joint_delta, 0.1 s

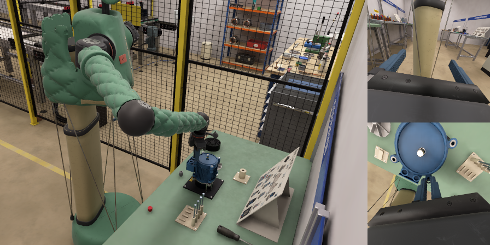R joints 83 54 -113 120 -109 68 -135, 597 -240 194, 0 0 -100, 43 -90 0, 11. L joints -53 50 -14 98 122 -89 29, -27 354 -4, -38 -92 4, -92 37 -11, 110. Torso joints 911. Base. Camera 656 -1449 1036, -10 88 -47, 99 15 7

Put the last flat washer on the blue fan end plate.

R494495498493500499499497 B500500500
